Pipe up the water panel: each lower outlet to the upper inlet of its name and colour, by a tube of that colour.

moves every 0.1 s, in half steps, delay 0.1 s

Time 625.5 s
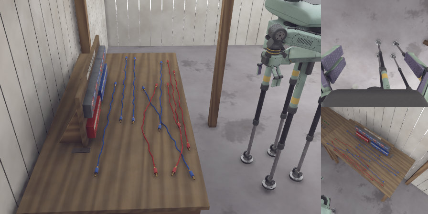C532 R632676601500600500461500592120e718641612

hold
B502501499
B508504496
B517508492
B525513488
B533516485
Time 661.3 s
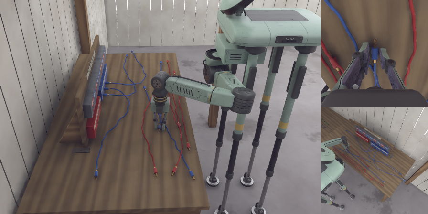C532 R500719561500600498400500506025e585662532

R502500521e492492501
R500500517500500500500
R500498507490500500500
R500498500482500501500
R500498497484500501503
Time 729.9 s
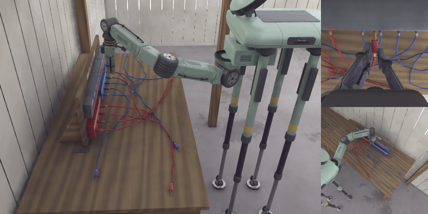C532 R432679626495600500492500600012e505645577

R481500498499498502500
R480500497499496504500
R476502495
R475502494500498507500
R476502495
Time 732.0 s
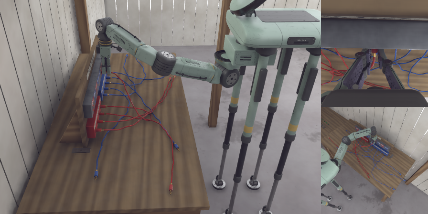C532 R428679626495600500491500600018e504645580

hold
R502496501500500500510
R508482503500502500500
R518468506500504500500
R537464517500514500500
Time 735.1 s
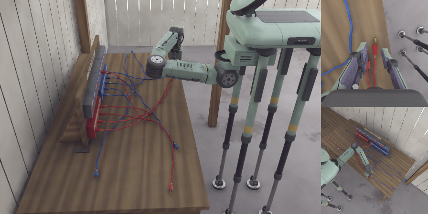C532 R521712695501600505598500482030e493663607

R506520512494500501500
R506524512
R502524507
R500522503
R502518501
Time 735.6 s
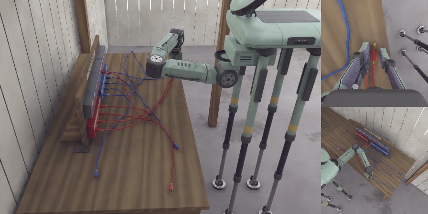C532 R522717697501600502598500482022e493665610

R500508500
hold
hold
hold
R498500493
R498500486
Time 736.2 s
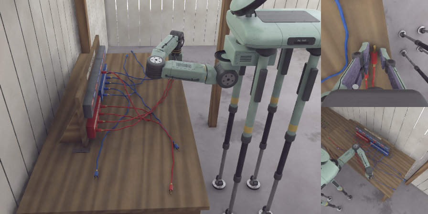C532 R522719697501600502598500482022e493666610

R497500480
R496500479499502502503e501494478
R496500479e501494478
R497500478498500499500e503496480
R496500479
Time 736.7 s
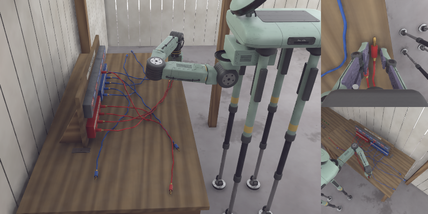C532 R521719692500600502598500481025e493665604

R495500484
R499500494503500500500
R500500503507500500500
R500500503506500499503
R500500503503500500503
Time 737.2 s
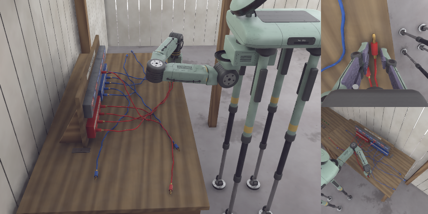C532 R520719689501600505598500481025e493667600

hold
hold
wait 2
R499500494500496500500
R500500490500492500500
R501500488500492500500
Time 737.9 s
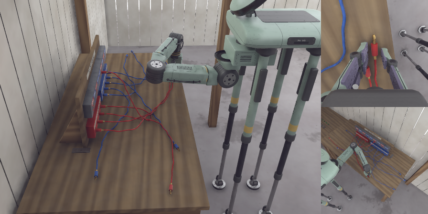C532 R520719689501600505598500482028e493667600

R500500490498492499500
R500500493
R500500497500498500500
hold
hold
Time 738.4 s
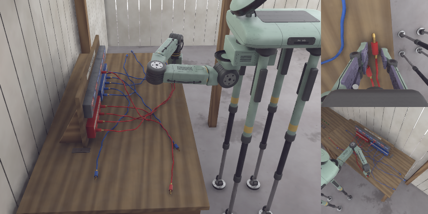C532 R520719687501600505599500488028e494667598

R501500498500496500500
R502500497500492500500
R502500494500490500500
R502500494500490500500
R502500494500490500500
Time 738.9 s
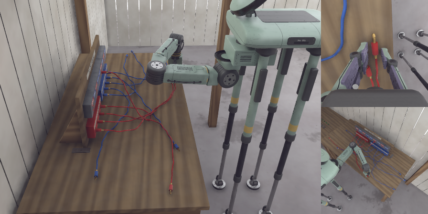C532 R521719686500600505600500493028e494666597

R502500494500492500500
R501500496500494500500
R501500498
hold
hold
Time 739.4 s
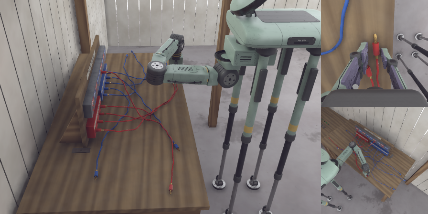C532 R521719686500600506600500499028e494666596

R500484500500500500503
R500470500
R500464500
R500466500e503476502
R500480500
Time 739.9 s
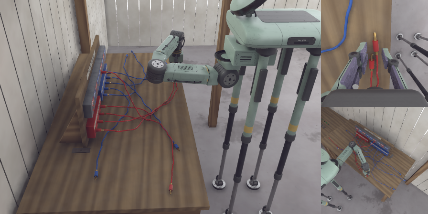C532 R521713685500600506600500499031e494664596

R500494500
hold
hold
R502500497500494500500
R505502494500486500500
R507504490500484500500
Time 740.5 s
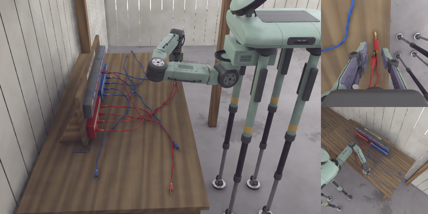C532 R521711685500600506600500500031e495662596

R508506489500486500500
hold
hold
hold
R497510500498500499497
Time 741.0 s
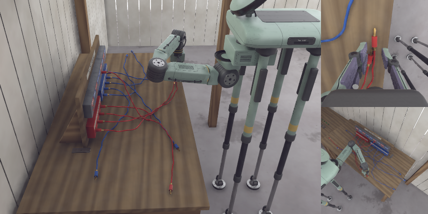C532 R523712683499600506600500510031e495661595

R496522499
R496526499
R497524500
R499520502
R500514500
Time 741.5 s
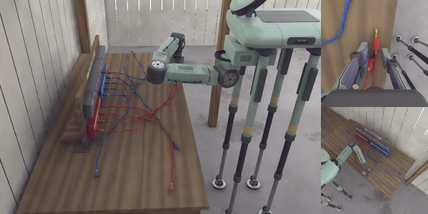C532 R522717683500600505600500510028e495664595

R500508500
hold
R500500500
hold
R500500500500500500472
R500500500
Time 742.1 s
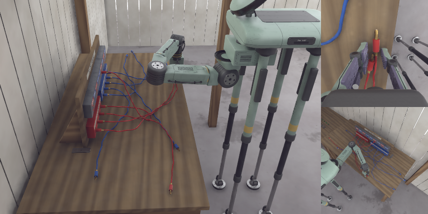C532 R522719683500600505600500510028e495665595

hold
hold
hold
hold
hold
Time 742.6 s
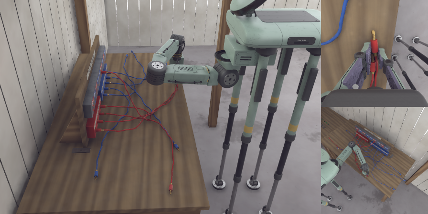C532 R522719683500600505600500510015e495665595

hold
hold
hold
hold
hold
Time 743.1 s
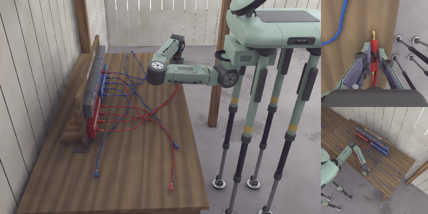C532 R522719683500600505600500510014e495665595

R500500500500500500510
hold
hold
hold
hold
hold
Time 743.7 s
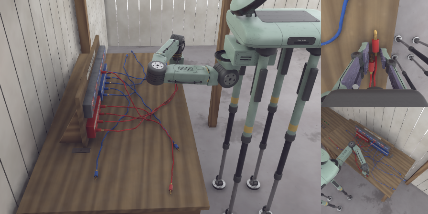C532 R522719683500600505600500510024e495665595

hold
hold
R500484500500500500506
R500468500
R500462500
R500466500e503478500
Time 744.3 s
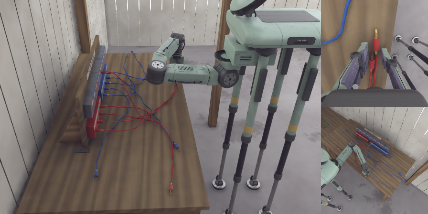C532 R522714683500600505600500510030e495663595

R500480500
hold
hold
R500510513497498500492
R502518527
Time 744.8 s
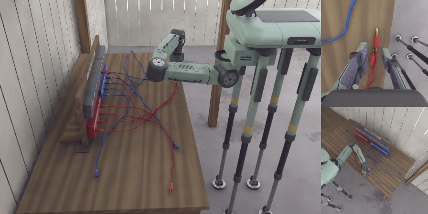C532 R522711684500600505599500510030e495661596

R504524531497498500500
R502528527496498499500
R502526517
R500520507
R500512503
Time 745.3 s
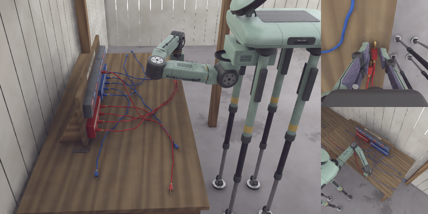C532 R522717690500600501599500512022e493663604

hold
hold
R500498500500500500478
hold
R498500499
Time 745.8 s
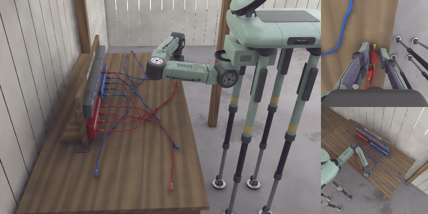C532 R522719690500600502599500512020e493664604

hold
hold
hold
hold
hold
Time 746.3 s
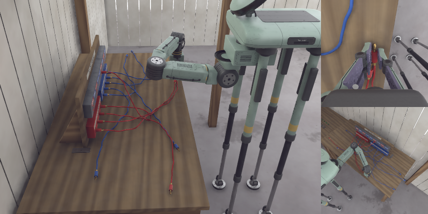C532 R522719690500600502599500512012e493664604

hold
hold
R500490500500502500500
R498478503
R490474513500506500500
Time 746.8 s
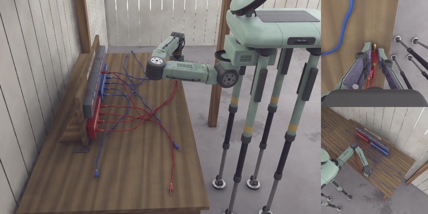C532 R522718690500600502599500511012e493663604

R483480522500510500500e501484518
R480492527500512500500e500490520
R481504526500512500500e499502522
R484514521502510501500
R489518514502508501500
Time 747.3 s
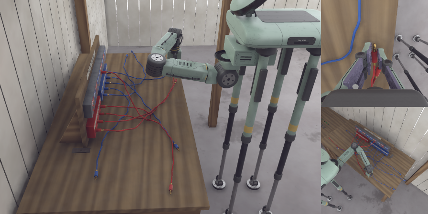C532 R518714695501600501600499502012e493661608

R495520506
R499518502500500500511
R500510500500500500500
hold
hold
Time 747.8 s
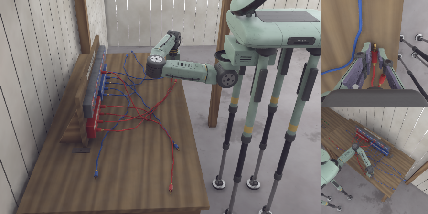C532 R517719697500600502600500499017e493664609

R500500497
R500500487
R500500477
R500500470504500501500
R500500470507500500500
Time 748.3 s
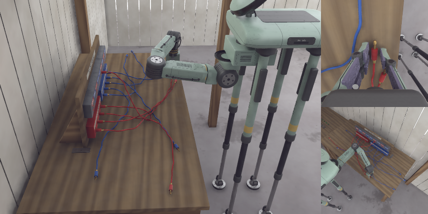C532 R517719694500600502600500499023e493665604

R500500480
hold
hold
R502500501500500500476
R500500500
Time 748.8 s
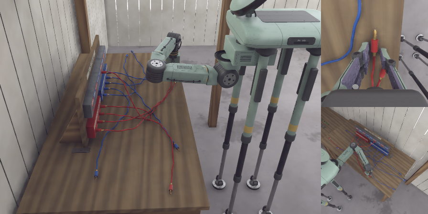C532 R517719691500600505600500499023e494666600

hold
hold
hold
hold
hold
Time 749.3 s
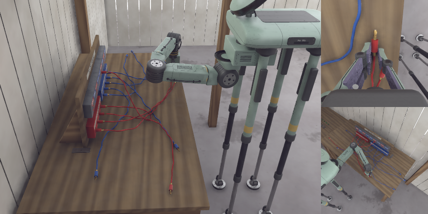C532 R517719691500600505600500499013e494666600

hold
hold
hold
R497480500500498500500
R490458497500494500500
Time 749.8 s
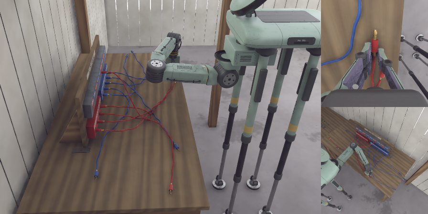C532 R517719691500600505600500499012e494666600

R470446487500480500500e508466483
R447444478500468500500e511462468
R424444471500454500500
R411448466500444500500
R403450463500440500500
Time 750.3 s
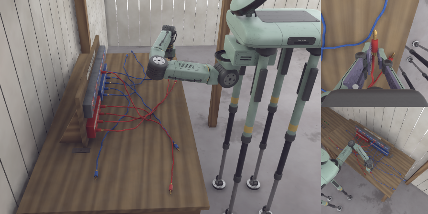C532 R506705687499600506598500521012e496658595

R401450462500438500500e516468469
R400450460499438502500e515464476
R399450462499438502500e514464485
R400452463500438500500e512468494
R400450460499438502500e510470500
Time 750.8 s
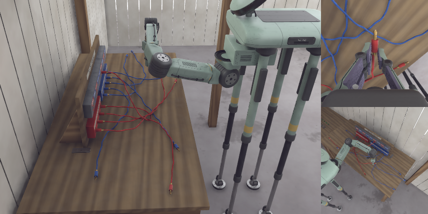C532 R477691675497600504567499574012e500649587

R400448460499438502500e508468509
R402450464499438502500e507468518
R399454465499438502500e504470528
R402460464499442502500
R408476469500454503500
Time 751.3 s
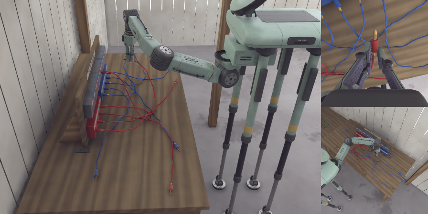C532 R450677665496600501515500599012e501642593

R417494478499466504500
R434512488499480502500
R455522497499492502500
R477518500
R493510500
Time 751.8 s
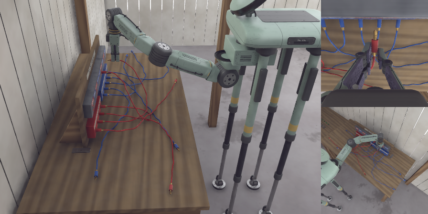C532 R434677660496600500492500600012e499643601

hold
hold
hold
R493500502500496500500
R486500502500494500500
